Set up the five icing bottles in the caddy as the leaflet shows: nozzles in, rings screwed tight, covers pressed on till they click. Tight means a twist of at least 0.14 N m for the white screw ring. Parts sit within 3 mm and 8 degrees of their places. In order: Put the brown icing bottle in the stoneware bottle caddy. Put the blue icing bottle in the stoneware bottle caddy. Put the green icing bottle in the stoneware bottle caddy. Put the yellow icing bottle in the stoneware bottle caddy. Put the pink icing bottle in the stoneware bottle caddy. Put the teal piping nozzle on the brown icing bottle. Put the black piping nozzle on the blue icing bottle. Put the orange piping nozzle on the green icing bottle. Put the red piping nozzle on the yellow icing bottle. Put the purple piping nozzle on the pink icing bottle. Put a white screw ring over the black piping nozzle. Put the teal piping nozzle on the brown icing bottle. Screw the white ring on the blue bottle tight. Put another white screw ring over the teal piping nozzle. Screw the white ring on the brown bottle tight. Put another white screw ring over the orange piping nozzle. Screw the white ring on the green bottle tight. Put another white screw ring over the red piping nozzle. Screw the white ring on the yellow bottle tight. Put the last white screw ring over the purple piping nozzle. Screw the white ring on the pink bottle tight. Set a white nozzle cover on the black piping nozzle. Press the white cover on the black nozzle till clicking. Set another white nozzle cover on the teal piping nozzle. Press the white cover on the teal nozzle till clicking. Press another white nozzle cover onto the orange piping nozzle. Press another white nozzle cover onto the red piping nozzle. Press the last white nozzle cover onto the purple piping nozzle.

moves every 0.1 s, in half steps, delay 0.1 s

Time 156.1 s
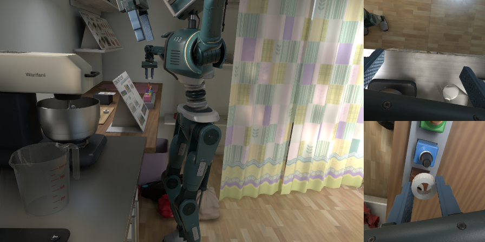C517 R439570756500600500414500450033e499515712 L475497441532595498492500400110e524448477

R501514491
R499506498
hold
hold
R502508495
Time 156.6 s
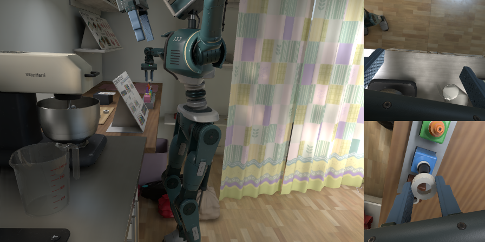C517 R439573754500600500416500446033e501515712 L475497441532595498492500400110e525448477

R505518492
R504526494
R502528499498500501500
R500530500
R500530500e497514499
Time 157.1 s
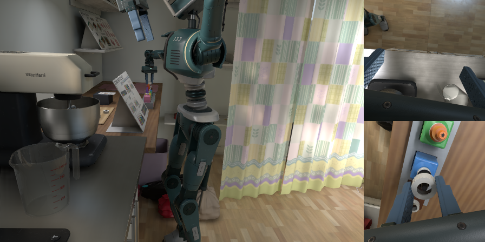C517 R439578753500600499416500446033e501516711 L475497441532595498492500400110e525448477

R500528500e497516499
R500526500
R500520500
R500512500
R500506500
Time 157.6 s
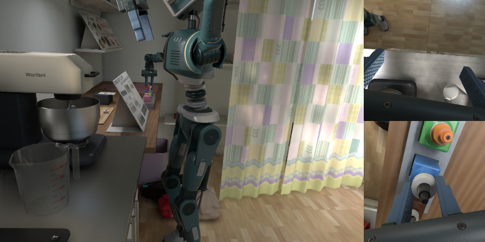C517 R439585753500600499416500446033e501519711 L475497441532595498492500400110e524448477

hold
hold
hold
R500502500500500500510
hold
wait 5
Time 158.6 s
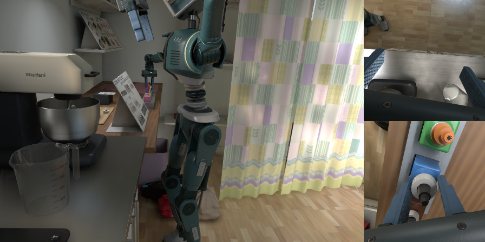C517 R439585753500600499416500446043e500519711 L475497441532595498492500400110e524448477

hold
R500490500
R500470500
R503450501500506500500
R505434502499512498500e506486500
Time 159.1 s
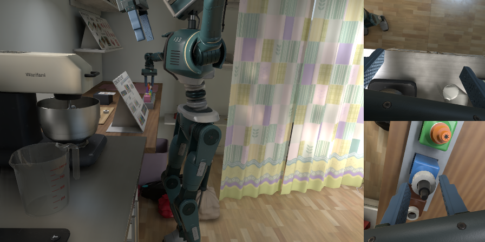C517 R439581753500600499416500446043e501518711 L475497441532595498492500400110e524448477

R508434505497528497500
R513448510495548498500
R518464514492562497500
R521470515490570497500
R520474514491570499540e502502499
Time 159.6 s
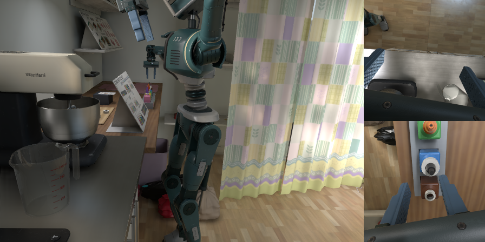C517 R443567755501600495402500482043e501514712 L475497441532595498492500400110e524448477

R518476514492570501540e504506499
R518478514492570501540e506506498
R518480514492568501536
R517482515491568504500
R517480517491570505500
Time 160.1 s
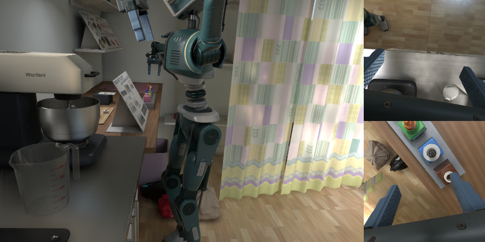C517 R448561758494599488410500544077e502515711 L475497441532595498492500400110e524448477

R517482517493570505500
R517482517494570507500e519510495
R515482518494570507500
R515484518497568508500
R516484519498570507500
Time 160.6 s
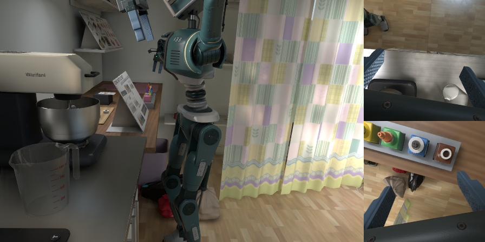C517 R452557763481598490454501589091e507516710 L475497441532595498492500400110e524448477

R519482521497570510500e530510488
R519482521499570509500e528510489
R519484521499570509500e529512487
R517484521501570508500e527508487
R519486521502568510500e527508487
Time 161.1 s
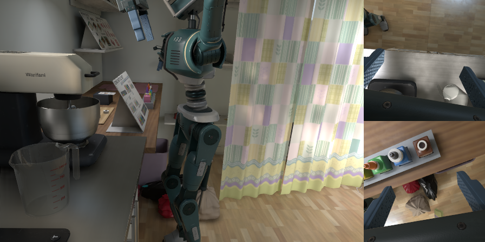C517 R457552768472596505516500599091e515517707 L475497441532595498492500400110e524448477

R519486522504570509500e525506488
R522484524504570509500e522506489
R521484522505570507500e520500490
R523486521507570506500e516500492
R523486521507568506500e512500493
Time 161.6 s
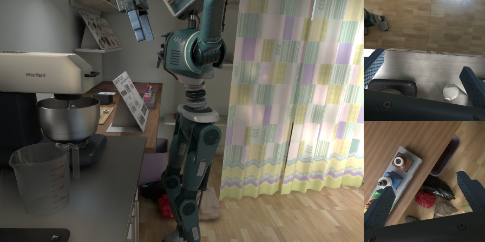C517 R463548774475593526572500569091e521519704 L475497441532595498492500400110e524448477

R525488520507566506500e507496497
R522488519506560504500e504494499
R519490516505550502500e497492503
R513492512504538500500e495494504
R509494507504526500500
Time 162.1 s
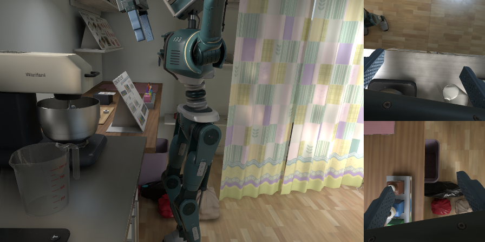C517 R468545779489591541596500526091e522518703 L475497441532595498492500400110e524448477

R506498504502516499500
R503500501500506500500
hold
hold
R509510501498510501500
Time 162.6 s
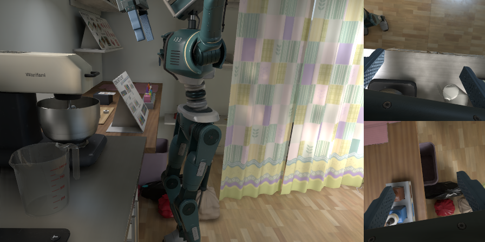C517 R469545780494590543599500514091e522517704 L475497441532595498492500400110e524448477

R518520502497524499500
R527534502496540500500
R533544502494552500520
R540552504492560501500e484520504
R542554503493564503500
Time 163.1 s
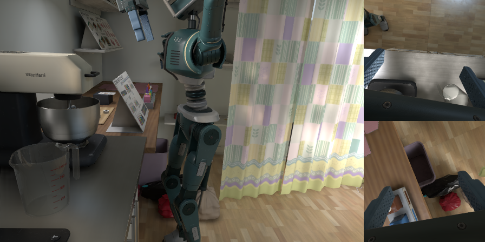C517 R476552780507592540598500482098e521518704 L475497441532595498492500400110e524448477

R542554503493566503500
R543554500493566503500
R541554501493564505500
R539554502494564507500e474524506
R537554503494564507500e470526505
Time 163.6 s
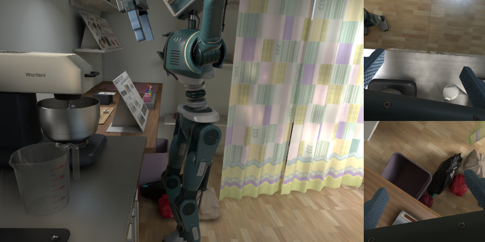C517 R487567780523594524571500429110e516523705 L475497441532595498492500400110e524448477

R537554501494564507500
R537552501496562506500
R535548501498556507500
R527540502500548506500
R522532500500538504500
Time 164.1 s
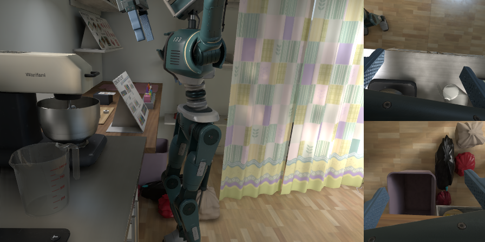C517 R496581780525597506523500403110e509528707 L475497441532595498492500400110e524448477

R513522501499526503500
R509514501501516502500
R504506500501508502500
hold
hold
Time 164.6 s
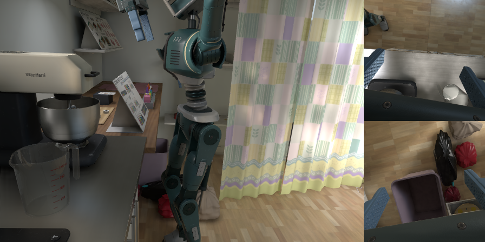C517 R499585780524597501505500400110e506529707 L475497441532595498492500400110e524448477

R500500496 L508498499
R502502489 L518496497
R506506476 L535492495
R507508467e534528478 L551488493
R508512460 L565484490
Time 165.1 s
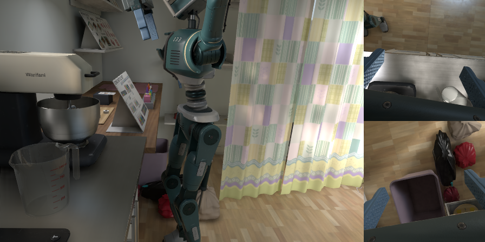C517 R499586778524597501505500400110e509531706 L479496441532595498492500400110e528448477

R507512457499500503500 L571484490
R507510463 L558488490
R503506475 L538490494
R493502488502496499500e532460500 L526492496
R494504485500496500500e546392514 L525494497
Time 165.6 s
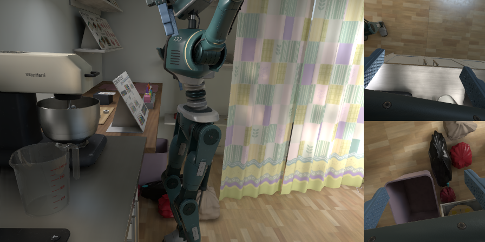C517 R501588768523597502505500400110e518537699 L494492438532595498492500400110e541450478

R510508477496502501500e539376517 L528494495
R515508473496506501500e524414506 L530494495
R506508472e515432501 L539490496
R506512459499500503500e513410501 L565484492
R512514444e507398497 L587478487
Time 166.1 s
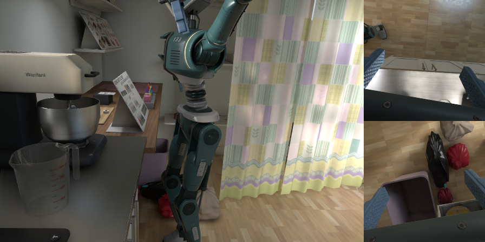C517 R502590763523597502505500400110e526514702 L503490437532595498492500400110e547451479

R516514436499502503500e499406496 L597478484e555506526
R513514439e494424496 L593478485e545496534
R511514444e492442495 L584478489e537494535
R508514450499500503500e490454495 L575480490e529494531
R509510456e489462498 L567484489e523496525
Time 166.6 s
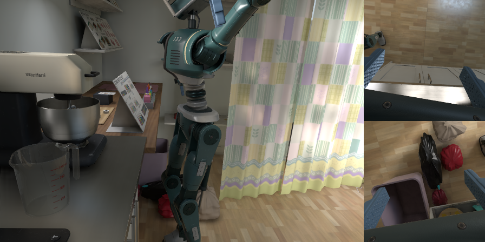C517 R504593748522598502504501400110e526492701 L527484434532595498492500400110e560452485

R507506467498500501500e485470499 L554486490e516498519
R504506477e486480501 L536490494e511498513
R501504487e490486502 L521494498
Re497492499
R499500498
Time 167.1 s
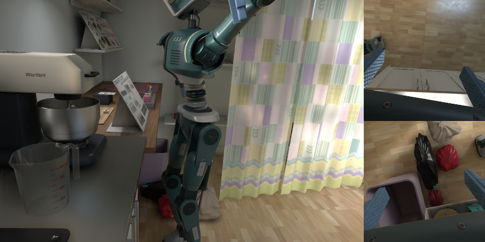C517 R506595741521598501505500400110e523484701 L538482432532595498492500400110e565452489

hold
R500500500
B500500497
B499499484
B498498466
B497497450
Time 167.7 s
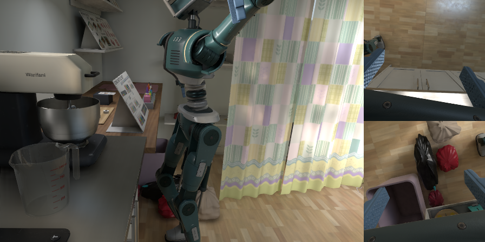C517 R508595741521598501503500400110e524484701 L535482432532595497491500400110e563452489

B497497443
B497497445
B498498456
B499499474
hold
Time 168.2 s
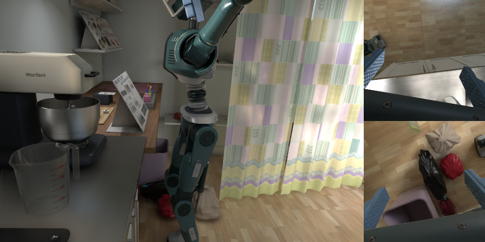C517 R538595742521598497485500401110e546484699 L507482433532595491473500404110e545452484

hold
hold
hold
hold
hold
R499498503500498500500
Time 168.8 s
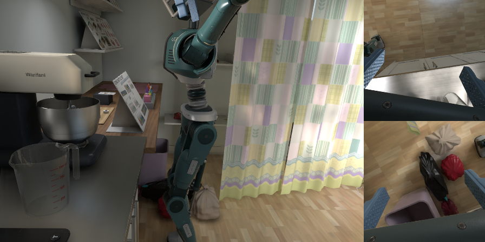C517 R540595742521598496483500401110e548484699 L505482433531595491471500404110e544452483

R499496513503494501500
R499492527506488498500e484486508
R496488541511480498500e472480516
R492482553512474497500e464476519
R488478565514466496500e458480523
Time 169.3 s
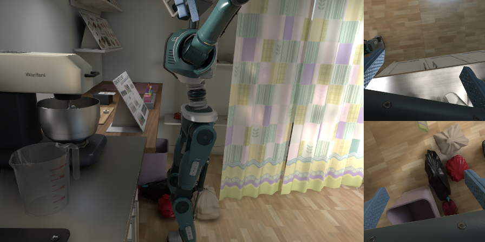C517 R540593747522598502492504400110e545482701 L505482433531595491471500404110e544452483

R483476576516458494500e447476525
R476474583519452492500e439476528
R469472588519446489500e431478529
R463474592517440486500e425484531
R455476592518432483500e417490531
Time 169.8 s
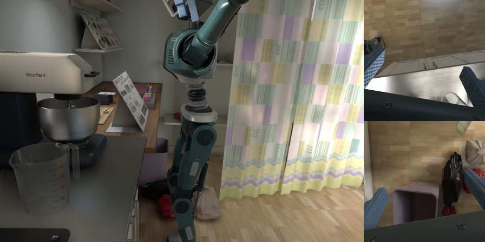C517 R533586769522593528537518409110e531476707 L505482433531595491471500404110e544452483

R447482590518426481500e412498530
R442490582519424478500e411510528
R438498577518422476500e410520526
R438508565517420475500
R439518557516418473500e416544522
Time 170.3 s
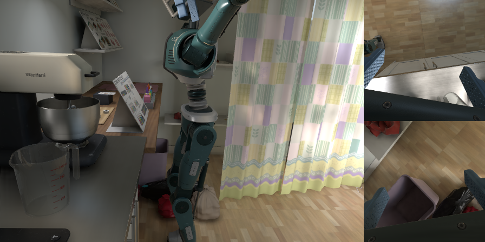C517 R518583791511584554589516456110e509477715 L505482433531595491471500404110e544452483

R446530541513418470500e427556520
R455538530515418468500e439564517
R469544518515422468500e451570513
R484546508513426470500e468572509
R496546498513428472500e477574506
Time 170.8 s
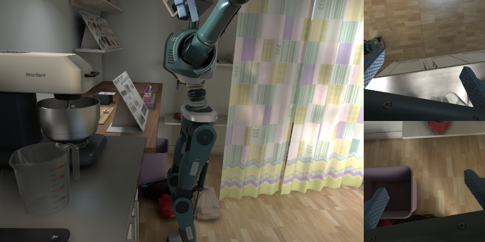C517 R506592800490576564595489528110e491492720 L505482433531595491471500404110e544452483

R508544487511430473500
R521542481512436475500
R528538477512442478500
R536532474511448481500
R541524471509452482500e522550497
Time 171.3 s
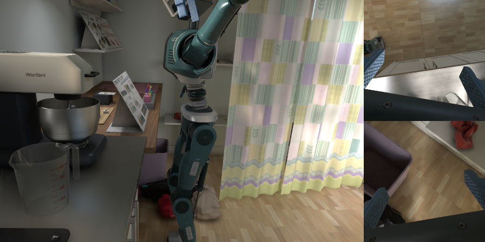C517 R510603796470575560559465573110e490511721 L505482433531595491471500404110e544452483

R543518471509456484500e528542496
R541512475508464487500e532534498
R537510476508470490500
R532504479507476493500
R527502482504480495500
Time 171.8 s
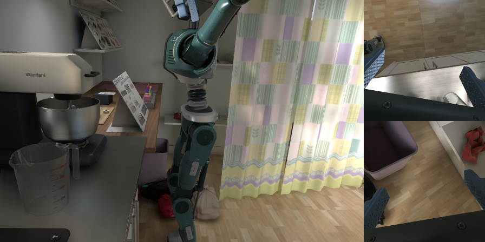C517 R520607788460575553526454585110e496521720 L505482433531595491471500404110e544452483

R518500488502486496500
R510500493
hold
R500500500500500500500
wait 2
E502503
E509521
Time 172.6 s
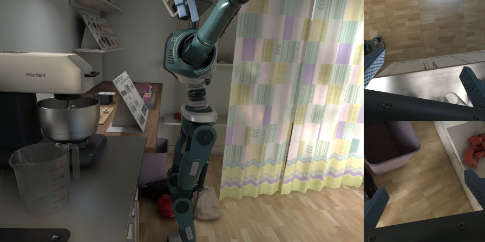C517 R524607786457575551518452586110e499524719 L505482433531595491471500404110e544452483

E520551
E532583
E539601
E538598
E529575
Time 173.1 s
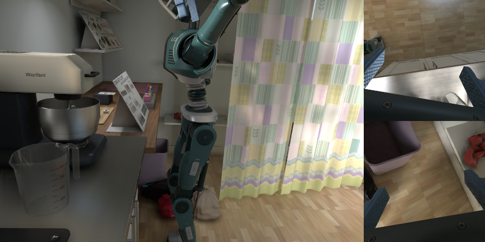C517 R524608786457575551518452586110e499524719 L505482433531595491471500404110e544452483

hold
hold
hold
hold
hold
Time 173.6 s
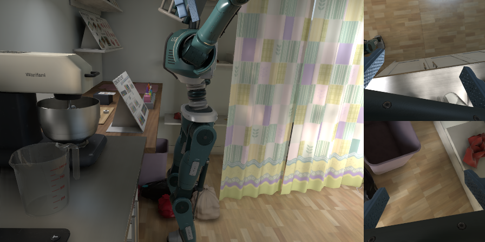C517 R524607786457575551518452586110e499524719 L505482433531595491471500404110e544452483

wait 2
E495491
E479467
E458435
E440408
E434398
E441409
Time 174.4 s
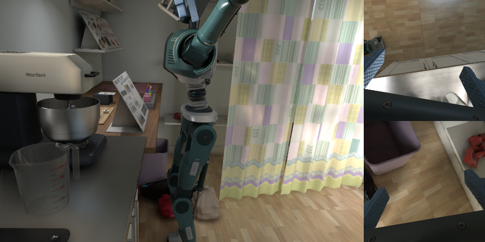C517 R524607786457575551518452586110e499524719 L505482433531595491471500404110e544452483

E460438
hold
hold
hold
hold
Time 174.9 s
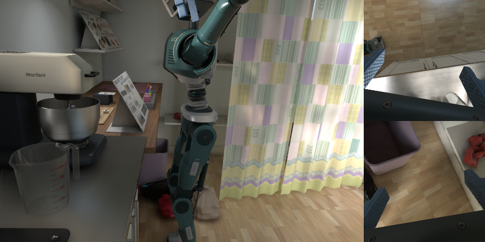C517 R524607786457575551518452586110e499524719 L505482433531595491471500404110e544452483

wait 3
R500504500 L500504500
R500512500e501512499 L500510500e500510500
R500520500e500520500 L500520500e500520500
R500528500e500528500 L500528500e499530501
R500534500e500534500 L500534500e499536501
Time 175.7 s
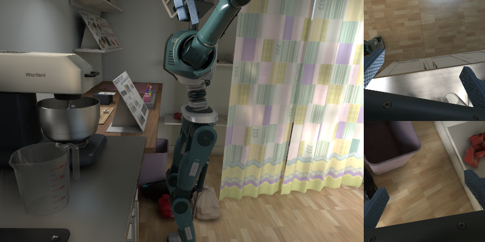C517 R524610786457575551518452586110e499526719 L505484433531595491471500404110e544454483

R500542500e500542500 L500542500e500542500
R500550500e501548499 L500550500e501546499
R500554500e504552499 L500554500e504548499
R500552500e503550497 L500550500e504546499
R500544500e501544499 L500544500e501542499
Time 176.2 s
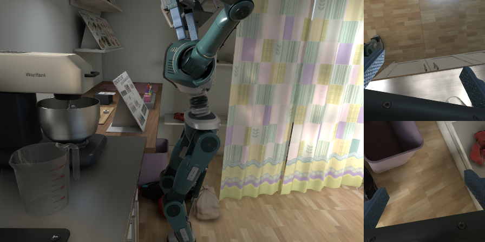C517 R524622786457575551518452586110e500538719 L505496433531595491471500404110e544465483

R500538500e500538500 L500540500e500540500
R500538500e500538500 L500540500e500540500
R500538500e500540500 L500538500e499540501
R500544500e500542500 L500542500e500542500
R500542500e500542500 L500540500e500542500
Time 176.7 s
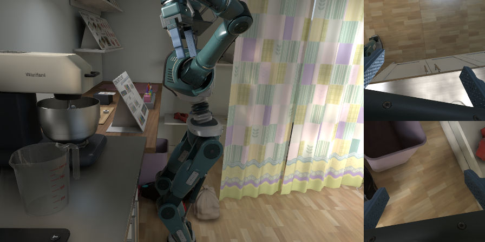C517 R524633786457575551518452586110e500549719 L505507433531595491471500404110e544476483

R500540500e500540500 L500540500e500540500
R500538500e500538500 L500538500e499540501
R500542500e500542500 L500542500e500542500
R501542499e500544500 L500542500e500542500
R500542500e500542500 L500542500e500542500
